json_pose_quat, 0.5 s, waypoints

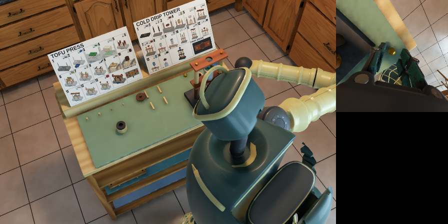R 396 -546 58, -1 0 -100, -97 -25 1, 39. Base. Camera -193 465 1627, 42 -36 -83, -71 -70 -6
{"arm": {"position": [0.396, -0.546, 0.058], "rotation": [0.001, 0.789, -0.614, -0.004], "gripper": 0.039}, "base": [0.000, 0.000, 0.000]}

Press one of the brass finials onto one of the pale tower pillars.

{"arm": {"position": [0.397, -0.546, 0.035]}}
